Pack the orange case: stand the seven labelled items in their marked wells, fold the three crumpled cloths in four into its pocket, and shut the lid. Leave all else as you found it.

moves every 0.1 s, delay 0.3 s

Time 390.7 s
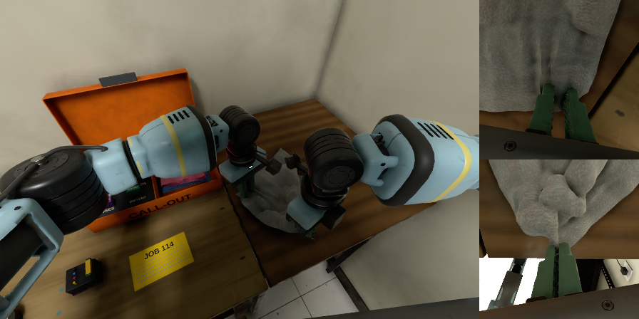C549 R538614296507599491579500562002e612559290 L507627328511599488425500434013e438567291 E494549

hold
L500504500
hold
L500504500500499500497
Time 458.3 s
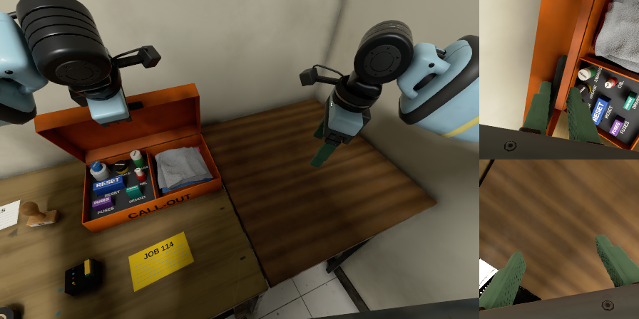C549 R544588332483598505529500596080e616556288 L440570341476580555532560426019e387533274 E494549

L506509488503500502500
L506509489503500501500
L505509490503500501500
L504508491503500501500
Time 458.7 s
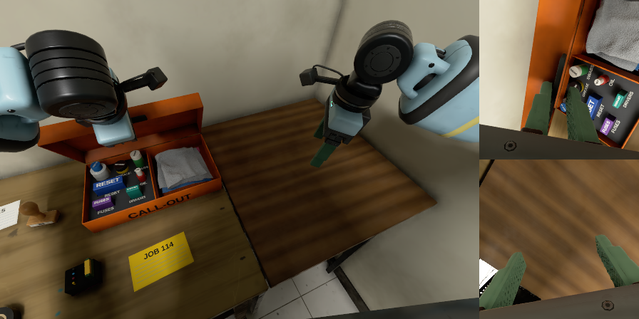C549 R544588332483598505529500596080e616556288 L443573335474576559530565430016e387535273 E494549

L503506493502500501500e501500501
L501503496
hold
hold
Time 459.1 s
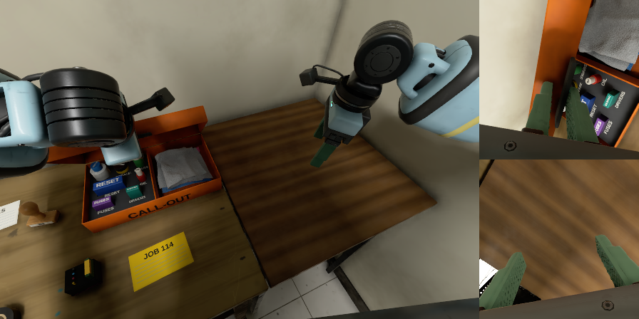C549 R544588332483598505529500596080e616556288 L445577330473573563529568433017e387537274 E494549

hold
L501502498501500500500
L502504495502501501500
L503507493503501501500
L504509492504500501500
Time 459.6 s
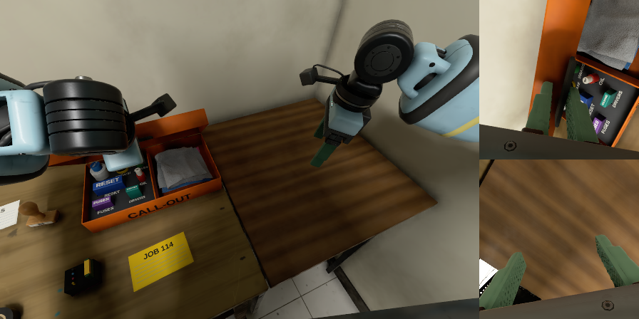C549 R544587332483598505529500596080e616556288 L446578329472573563529569433017e387537274 E494549

L505511491504500501500
L505512491504500502497
L504513491504500502500
L504514490504500502500
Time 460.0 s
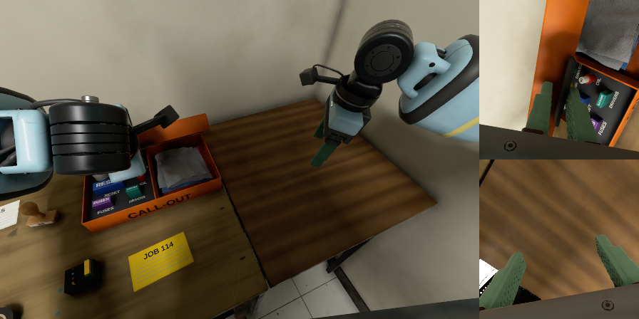C549 R544587332483598505529500596080e616556288 L447580327472569566527572436017e387538274 E494549

L504514490504500502500
L504515491505500502500
L503516492505500502500
L503515493504500502500e507508505
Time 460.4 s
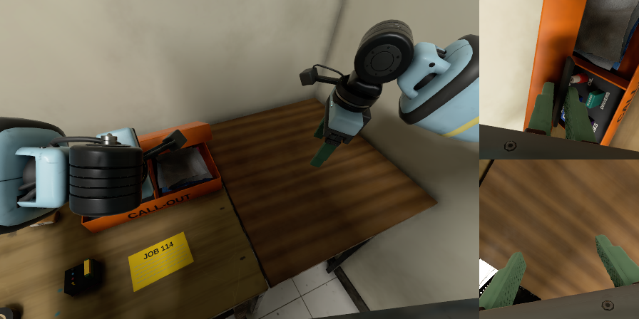C549 R544587332483598505529500596080e616556288 L449586322470564571525577441014e389542276 E494549

L503515494504500502500
L503514494504500502500
L502515494504500501500
L502515495504500501500
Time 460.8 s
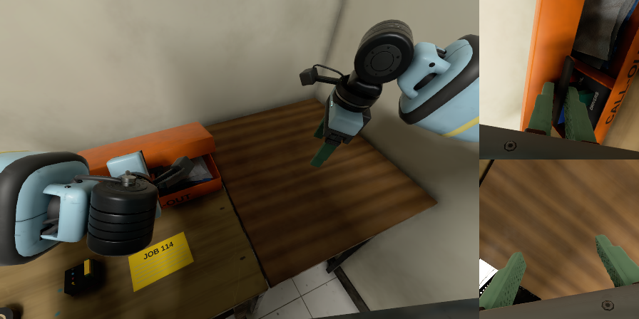C549 R544587332484598505529500596080e616556288 L450593319468558575523581446014e392547278 E494549

L502514496504500502500
L502513496504500502500
L501513497503500501500
L501512498503500501500
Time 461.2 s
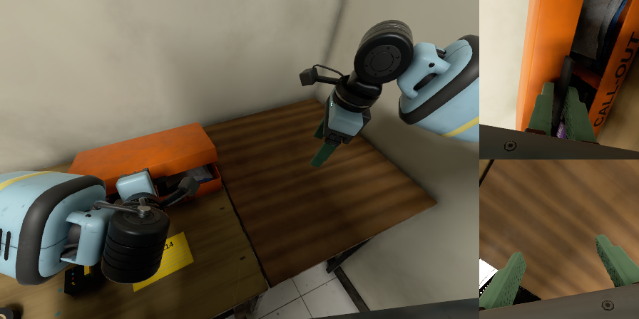C549 R544588332484598505529500596080e616556288 L451599316467553578521585452014e395552280 E494549

L501510498503500501500
L501510498502500501500
L500509499502500501500e505503502
L500508499502500501500
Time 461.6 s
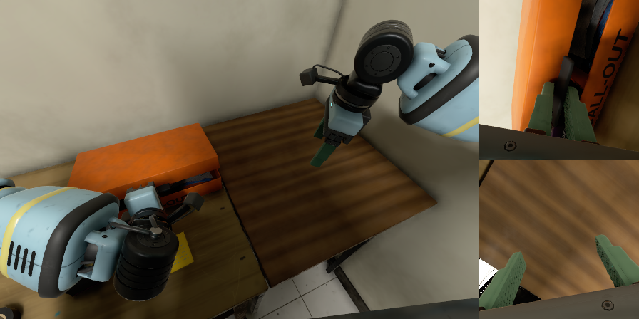C549 R544588332484598505529500596080e616556288 L452605315466548581519588456014e398557281 E494549

L500505499502500501500
L500504499
L500502500
hold
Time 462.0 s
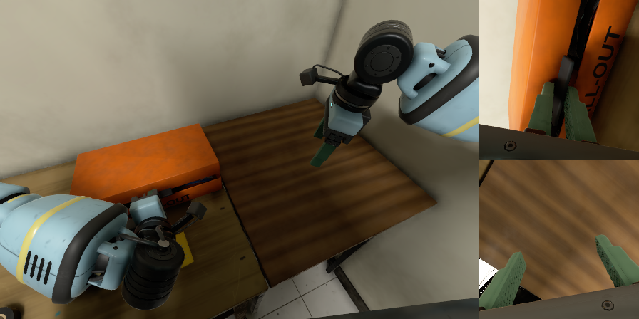C549 R544588332483598505529500596080e616556288 L452609315465544582518590459014e400559282 E494549

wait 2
L500501500499500500500
L500503500498500499500
L500504500
L500503500
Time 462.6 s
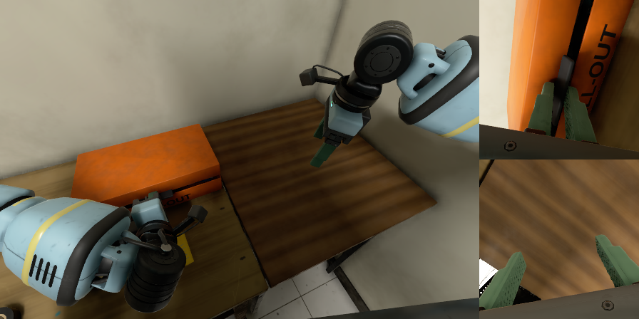C549 R544588332483598505529500596080e616556288 L452610314465544583517590460014e400560282 E494549

L500503500
L500503500
L500503500
L500504500
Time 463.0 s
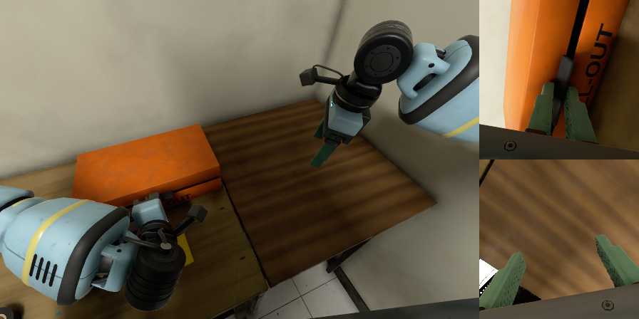C549 R544588332483598505529500596080e616556288 L452611314465545582518589458014e400561281 E494549

L500504500
L500504500
L500505500
L500500500
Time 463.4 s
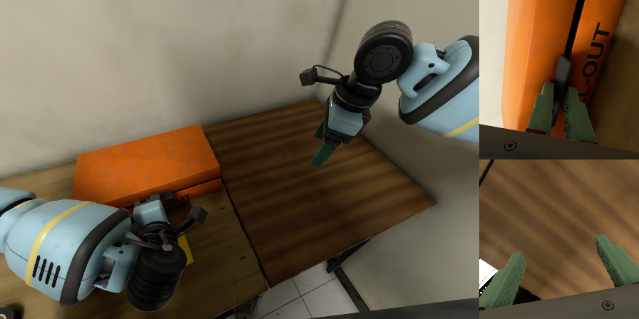C549 R544588332483598505529500596080e616556288 L452613314465545582518589458014e400562281 E494549

hold
hold
hold
hold
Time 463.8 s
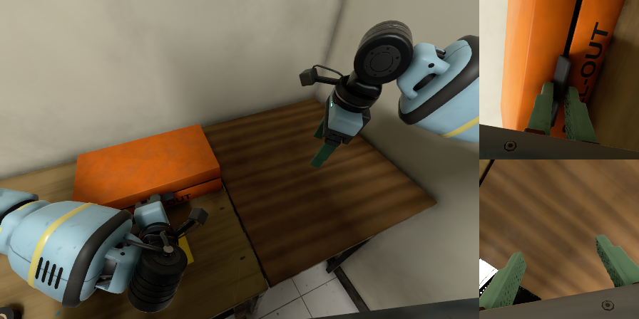C549 R544588332483598505529500596080e616556288 L452613315465545582518589459014e400562281 E494549

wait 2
L500502500
L500503500
L500503500
L500504500
L500505500
L500505500
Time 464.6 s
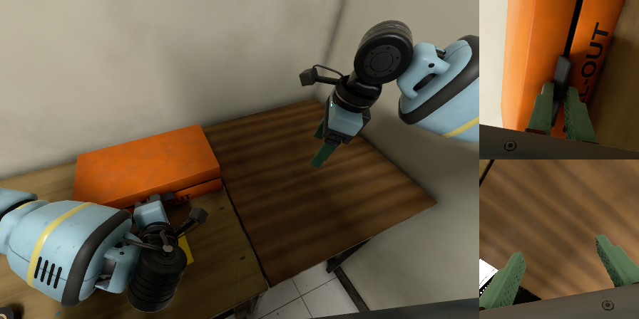C549 R544588332483598505529500596080e616556288 L452613315465545582518589459014e400562281 E494549

L500506500
L500506500
L500507500
L500507500
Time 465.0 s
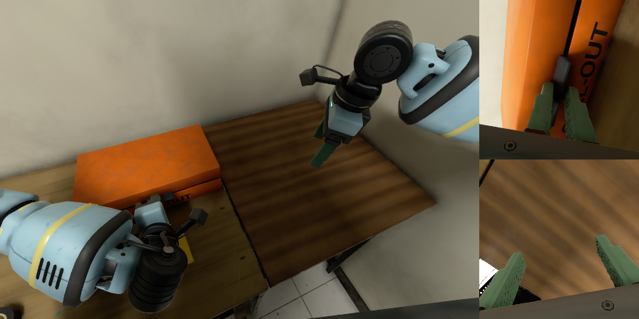C549 R544588332483598505529500596080e616556288 L452614315465544583518590459015e400563281 E494549

L500506500
L500506500
L500507500
L500507500
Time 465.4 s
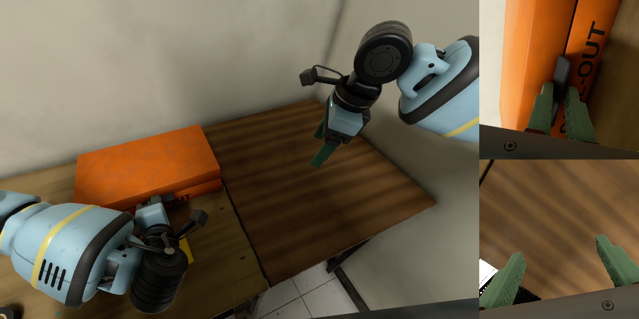C549 R544588332483598505529500596080e616556288 L452615315465544583518590460015e401563281 E494549

L500508500
hold
L500509500
L500510500
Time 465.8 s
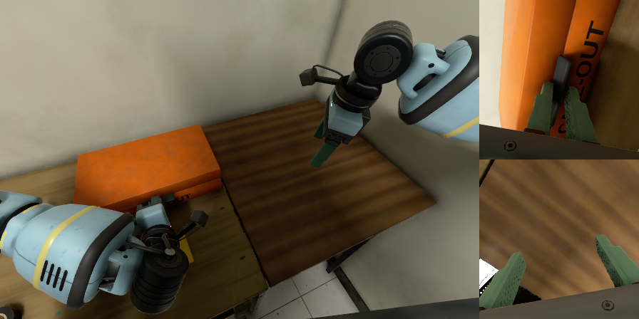C549 R544588332483598505529500596080e616556288 L452615315465544583518590460015e401564281 E494549

hold
L500501501500500500500
L500501501498500500500
hold
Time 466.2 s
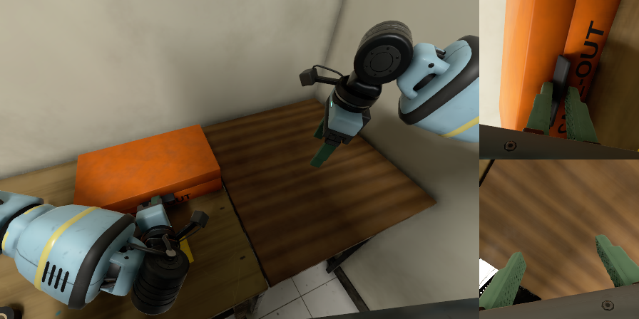C549 R544588332483598505529500596080e616556288 L452615315464543583517590461016e401564282 E494549

L500502500
hold
hold
L500501500498501499500
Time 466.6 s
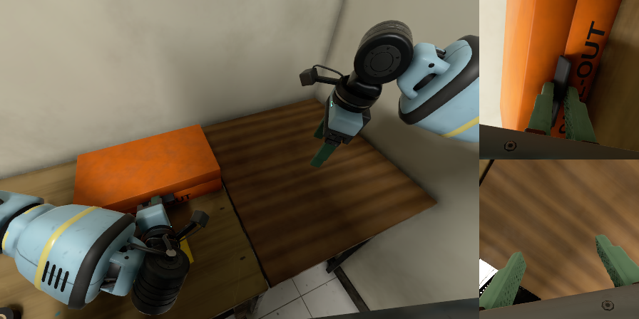C549 R544588332484598505529500596080e616556288 L452615315464543583517590461014e401564281 E494549

L500500500
L500500500498500500500
hold
hold
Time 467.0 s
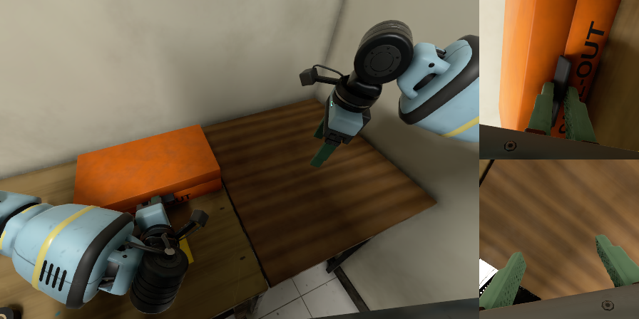C549 R544588332483598505529500596080e616556288 L452615315465544583518590459014e401564281 E494549

hold
L500499500
hold
L500499500
L500498500
hold
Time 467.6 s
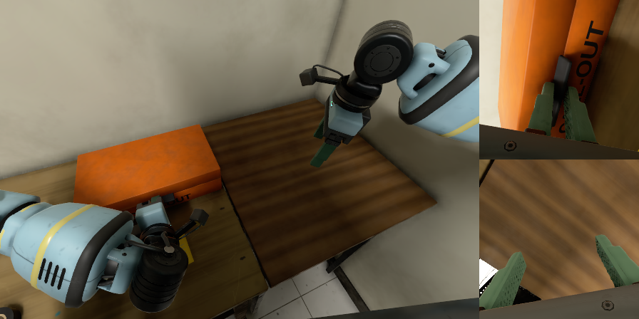C549 R544588332483598505529500596080e616556288 L452615314465545582518589458014e400563281 E494549

L500499500
L500500500
hold
hold
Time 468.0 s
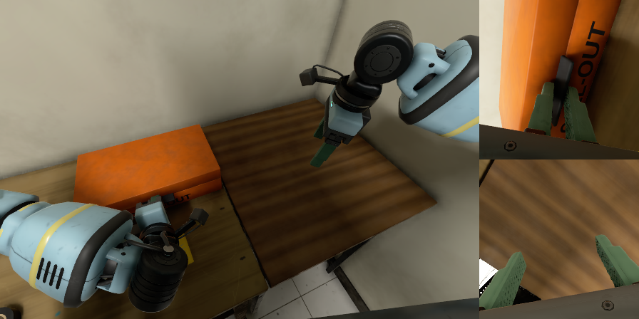C549 R544588332483598505529500596080e616556288 L452614314465545582518589458014e400563281 E494549

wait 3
L502498495499500499500
L504495490497500498500
L505492486494500497500
L506489485492501496500
L505484488491501495500
L503481492489501495500
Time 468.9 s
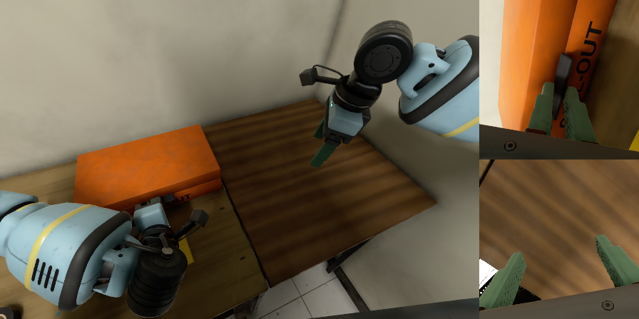C549 R544588332483598505529500596080e616556288 L453613311466549580519587455014e400563281 E494549

L502480494488501494500e488482496
L502480494488501494540e488476497
L503481493488502493540e489472496
L503482492488502493540e489470495
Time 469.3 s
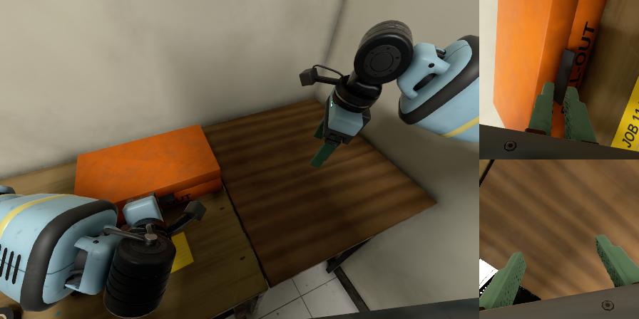C549 R544588332483598505529500596080e616556288 L455605307471563572525578442014e397560280 E494549

L503483492488501493540e489476494
L503484492488501492529e487484491
L502485492488501492500
L502484492488501493500
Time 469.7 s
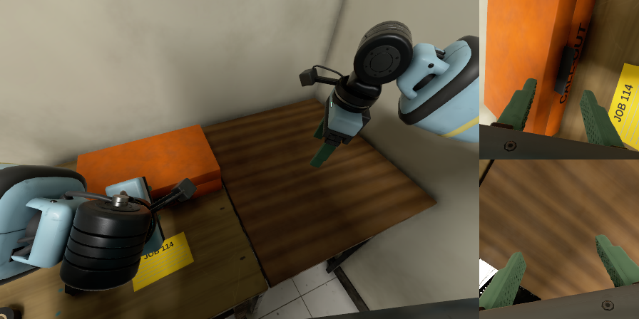C549 R544588332483598505529500596080e616556288 L456597303480577561531564429058e392549278 E494549

L503485491488502493500
L503485491489502492500
L503486492490501493500
L502487493491501494500
